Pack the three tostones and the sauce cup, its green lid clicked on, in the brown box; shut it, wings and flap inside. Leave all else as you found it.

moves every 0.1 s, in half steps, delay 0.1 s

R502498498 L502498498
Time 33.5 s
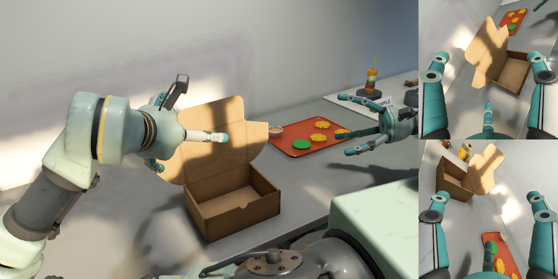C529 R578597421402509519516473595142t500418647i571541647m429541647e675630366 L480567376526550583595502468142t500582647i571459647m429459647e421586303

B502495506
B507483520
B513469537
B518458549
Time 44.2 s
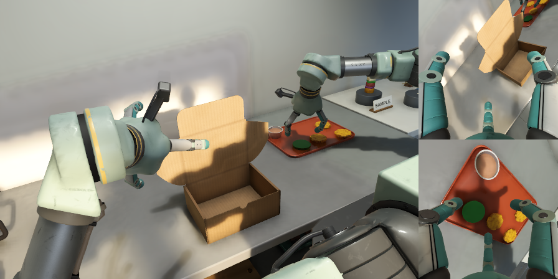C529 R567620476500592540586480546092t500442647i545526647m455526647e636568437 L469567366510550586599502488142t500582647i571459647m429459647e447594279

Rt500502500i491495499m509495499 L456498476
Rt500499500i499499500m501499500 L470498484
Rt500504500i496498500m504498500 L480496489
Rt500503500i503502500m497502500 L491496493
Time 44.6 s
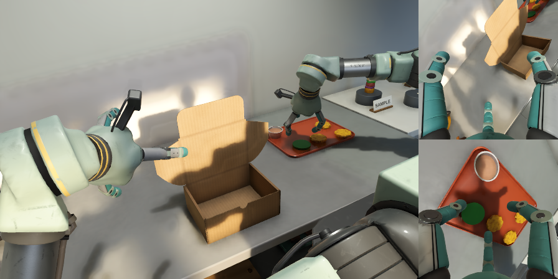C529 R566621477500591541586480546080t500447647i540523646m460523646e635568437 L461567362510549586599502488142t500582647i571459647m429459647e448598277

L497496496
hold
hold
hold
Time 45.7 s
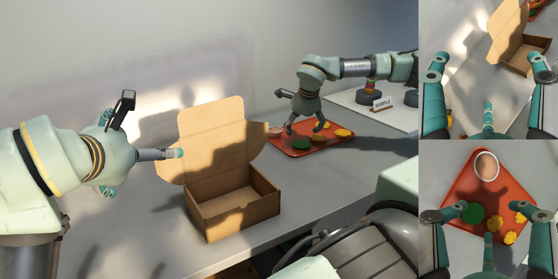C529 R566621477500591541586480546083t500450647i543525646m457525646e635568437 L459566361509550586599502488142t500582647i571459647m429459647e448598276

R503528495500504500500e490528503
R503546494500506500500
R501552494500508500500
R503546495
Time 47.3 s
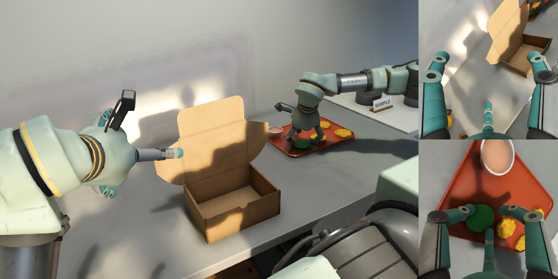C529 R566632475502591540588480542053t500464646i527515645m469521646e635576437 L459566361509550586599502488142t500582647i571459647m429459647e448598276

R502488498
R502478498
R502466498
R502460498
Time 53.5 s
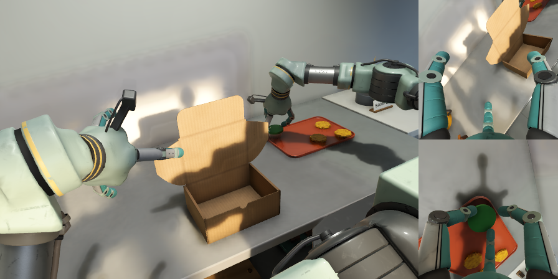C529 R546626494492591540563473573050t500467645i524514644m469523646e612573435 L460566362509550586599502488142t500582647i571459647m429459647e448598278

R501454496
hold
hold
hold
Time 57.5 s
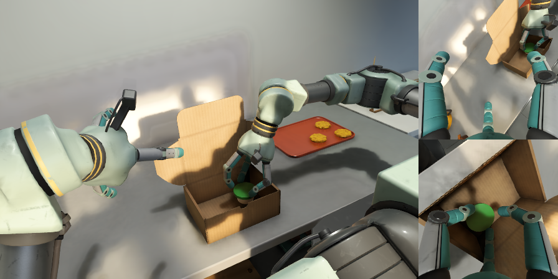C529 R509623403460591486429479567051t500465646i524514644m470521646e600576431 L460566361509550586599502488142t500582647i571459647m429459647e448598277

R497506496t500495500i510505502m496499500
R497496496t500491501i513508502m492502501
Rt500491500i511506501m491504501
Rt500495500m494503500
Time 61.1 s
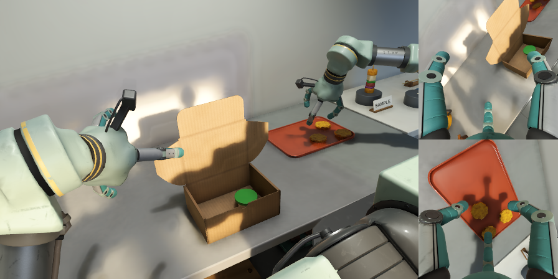C529 R580613481484592537562481576080t500452646i542524646m458524646e655568434 L460566361509550586599502488142t500582647i571459647m429459647e448598277

R510544517
hold
hold
R502498498
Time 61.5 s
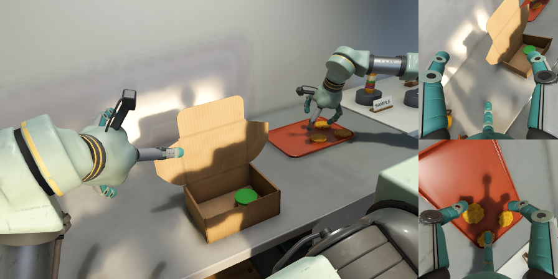C529 R581621484484592537562480576080t500452646i542524646m458524646e655572434 L460566361509550586599502488142t500582647i571459647m429459647e448598277

hold
R502500498
R502512498
R504528497
R506546497
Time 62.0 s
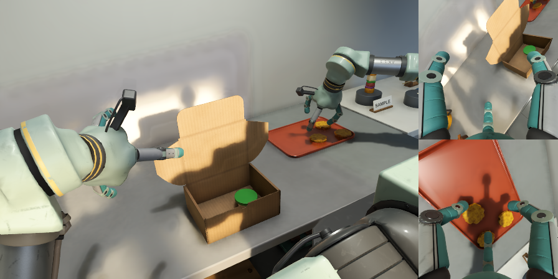C529 R581621484484591537562480576080t500452646i542524646m458524646e655573434 L460566361509550586599502488142t500582647i571459647m429459647e448598277

R505556495
R503552495
R502538498
R502522498
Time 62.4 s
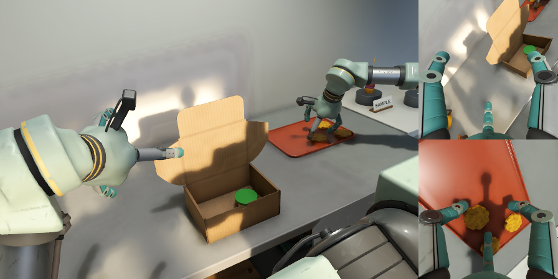C529 R582631484484592537562480576080t500452646i542524646m458524646e656578434 L460566361509550586599502488142t500582647i571459647m429459647e448598277

R502510498t500504500i496498500m504498500
R503508495t500512500i490494500m510494500
Ri490494500
R506508497t500512500i490494500m510494500
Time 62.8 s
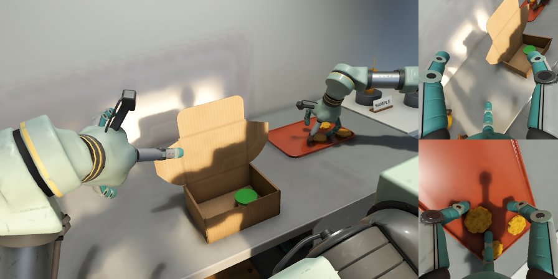C529 R582633483484591537562480576072t500456646i538522647m462523646e656579434 L460566361509550586599502488142t500582647i571459647m429459647e448598277

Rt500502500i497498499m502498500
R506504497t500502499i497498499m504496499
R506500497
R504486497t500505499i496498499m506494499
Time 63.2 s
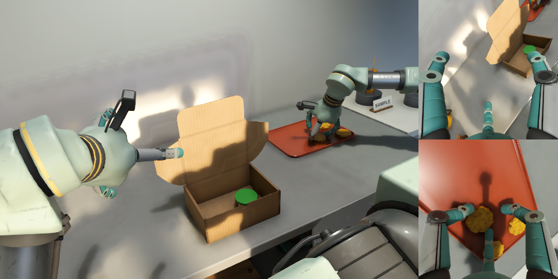C529 R582633483484591537562480576057t500463646i530517646m468521646e656580434 L460566361509550586599502488142t500582647i571459647m429459647e448598277

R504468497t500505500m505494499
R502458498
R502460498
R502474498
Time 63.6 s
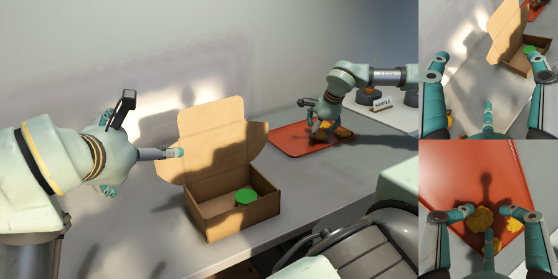C529 R582630483484592537562480576054t500463646i526515645m469520646e657577434 L460566361509550586599502488142t500582647i571459647m429459647e448598277

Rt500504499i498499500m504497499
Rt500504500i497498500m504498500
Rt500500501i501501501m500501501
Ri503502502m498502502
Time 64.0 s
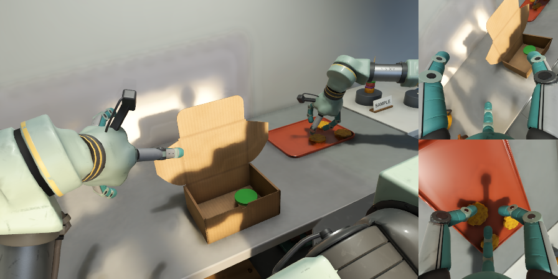C529 R582627483484592537562480576042t500470646i524514645m475514645e657576434 L460566361509550586599502488142t500582647i571459647m429459647e448598277

hold
R502490498t500494500i507504500m494504500
R502470500t500486500i513507500m487507500
R502456502t500485500i514508500m486508500
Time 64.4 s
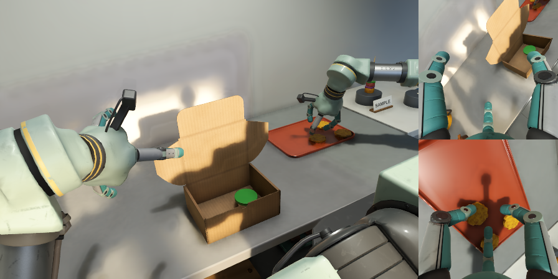C529 R582626483484591537562480576054t500465647i530517646m470517647e656575434 L460566361509550586599502488142t500582647i571459647m429459647e448598277

R501464506
R499482508
hold
R501498504
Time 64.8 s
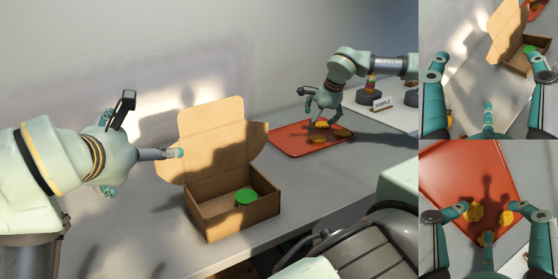C529 R582621484484591537562480576080t500452647i542524647m458524647e656572434 L460566361509550586599502488142t500582647i571459647m429459647e448598277

hold
hold
R502512498
R499528496500498500500
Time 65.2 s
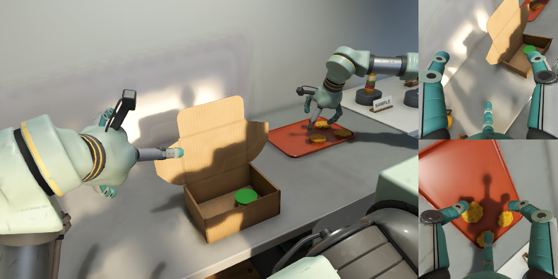C529 R582621485484591537562480576081t500452647i542524647m458524647e655572434 L460566361509550586599502488142t500582647i571459647m429459647e448598277

R499548496
R497556496
R499552496
R500538498
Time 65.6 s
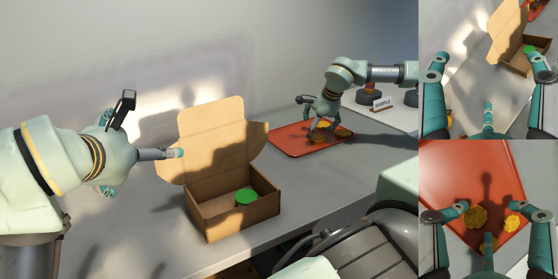C529 R581629484484592537562480576081t500452647i542524647m458524647e655576434 L460566361509550586599502488142t500582647i571459647m429459647e448598277

R502522498
R502510498t500504500i496498500m504498500
R503510495t500512500i490494500m510494500
Rt500512500i490494500m510493500
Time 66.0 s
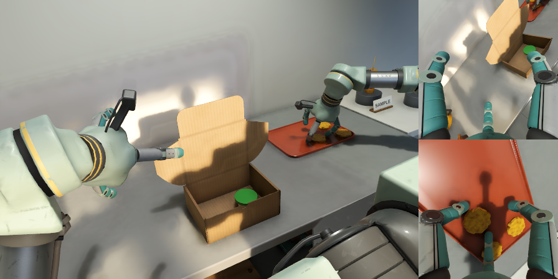C529 R581633484484591537562480576077t500454647i540523647m460524646e655579434 L460566361509550586599502488142t500582647i571459647m429459647e448598277

R506508497t500512500i490494500m510493500
Rt500501499i497498499m502497499
R508506497t500502499i497498499m504496499
R506500497
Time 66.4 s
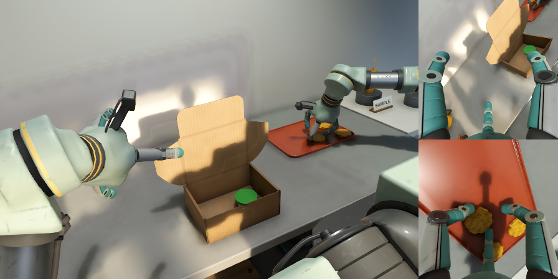C529 R581633483484591537562480576058t500463646i531518646m468521646e655579434 L460566361509550586599502488142t500582647i571459647m429459647e448598277

R506486497t500505500i496498499m505494499
R504470497
R504458499
R502460498
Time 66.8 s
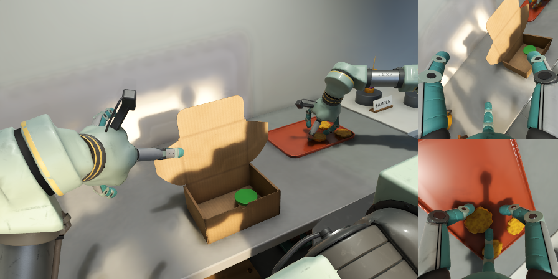C529 R581631483484592537562480576054t500463647i527516645m469520646e656578434 L460566361509550586599502488142t500582647i571459647m429459647e448598277

R502474498
hold
hold
hold
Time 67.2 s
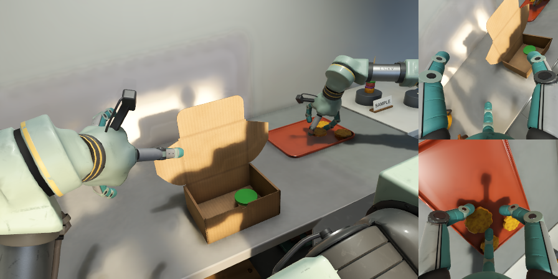C529 R581627483484592537562480576054t500463647i527515645m469520646e656575434 L460566361509550586599502488142t500582647i571459647m429459647e448598277

R490486475
R477474449
R458468417500496502500
R448472398500492500500
R442474387500488500500
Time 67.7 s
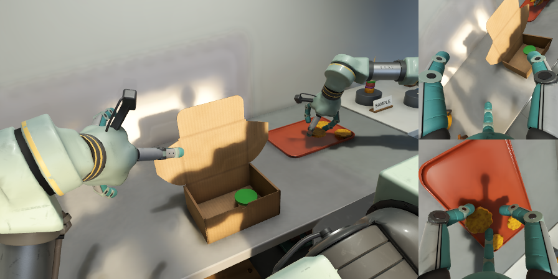C529 R577624476484591537561480577054t500463647i527515645m469520646e655573434 L460566361509550586599502488142t500582647i571459647m429459647e448598277

R441474383500486500500
R443474383500486500500t500505499m503493499
R442472385500484500500
R440474385498484500500e432484507
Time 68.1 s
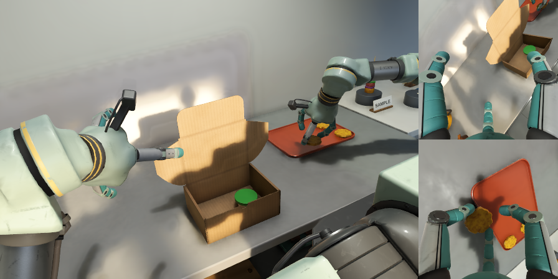C529 R566619456481591536555480581054t500463647i527515645m468520646e648569435 L460566361509550586599502488142t500582647i571459647m429459647e448598277

R438472385498482500500e426486506
R436474388498482500500
R432472390500480500500
R427474395500480500500
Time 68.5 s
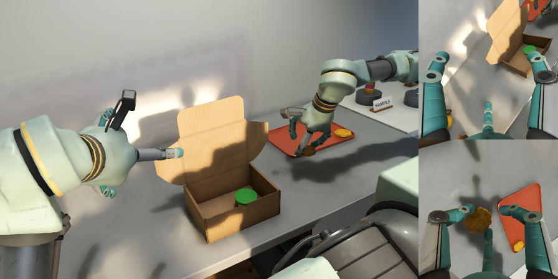C529 R555615435477591534546480586054t500463647i527515645m468519646e635566436 L460566361509550586599502488142t500582647i571459647m429459647e448598277

R419474400500478500500m505495499
R411478409498478500500
R402480421500478500500
R392486432500478500500e385500472
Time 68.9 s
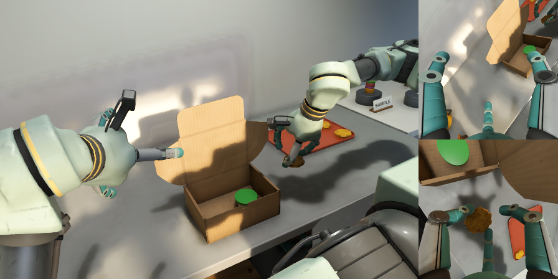C529 R540611417473591531535480592054t500463647i527515645m468519647e617561434 L460566361509550586599502488142t500582647i571459647m429459647e448598277

R385492443500476502500e390504467
R382506450500476502500e394520464
R383520458500476502500e402524461
R388540461500476502500e408536460
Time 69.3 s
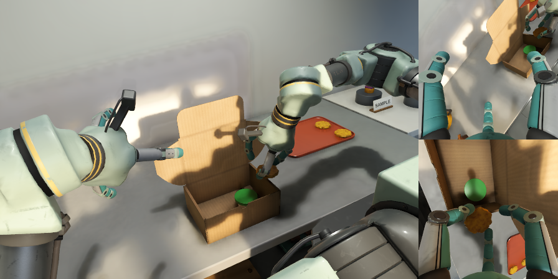C529 R520610406469591526521480596054t500463647i527515645m468520647e597560429 L459566361509550586599502488142t500582647i571459647m429459647e448598277

R392554465501478504500e414550459
R397566468503482504500
R405570471503488504500
R424570478
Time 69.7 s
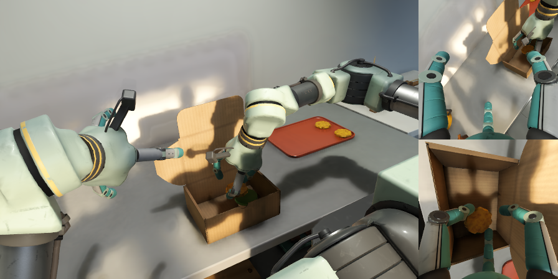C529 R500619400466591522509479597054t500463647i527515645m468520647e581568421 L460566361509550586599502488142t500582647i571459647m429459647e448598277

R447564485
R473550494
R488536498t500504499m504496499
R496518501t500501500m501499500
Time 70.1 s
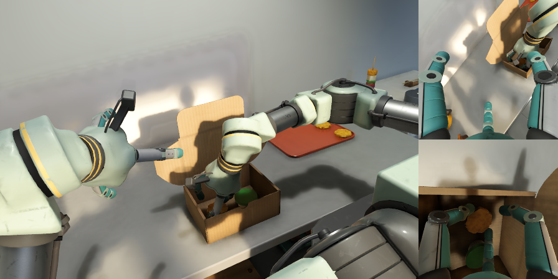C529 R488631397465591522506479597054t500463647i527515645m468520647e572576415 L459566361509550586599502488142t500582647i571459647m429459647e448598277

R496504501t500499500i501500500m499500500
Rt500498500i502501500m498501500
Rt500497500i504502500m497501500
Rt500496500i504503500m496502500
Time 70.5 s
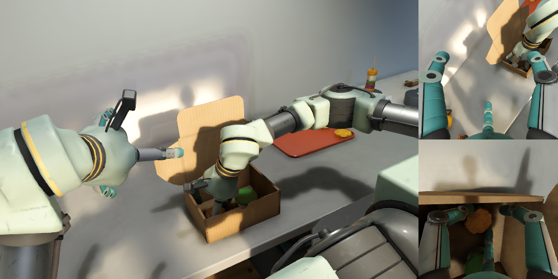C529 R487633397464591522506479597057t500462647i528516645m467521647e572578414 L460566361509550586599502488142t500582647i571459647m429459647e448598277

Rt500494500i509505501m495502500
Ri508505501
Rm498500500
Ri503502501
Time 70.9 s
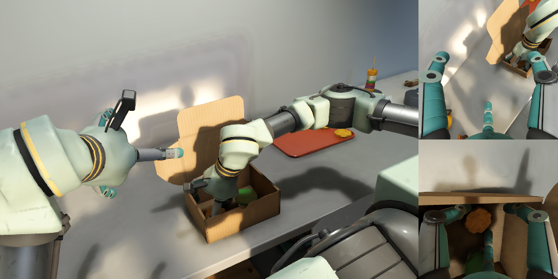C529 R487633397464591522506479597070t500456647i535520646m462523647e572578414 L460566361509550586599502488142t500582647i571459647m429459647e448598277

R506482501
R513456504
R532428510500502500500i501500500e520460515
R558412514498508500500
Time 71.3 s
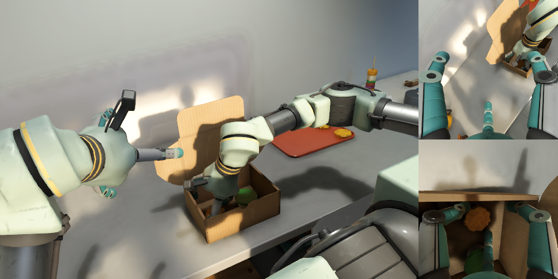C529 R487630397464591522506479597073t500455647i538522647m461522647e572576415 L459566361509550586599502488142t500582647i571459647m429459647e448598277

R587410518498518498500
R608420521495526497500
R620436520495534495500
R626450521495540495500e571458535
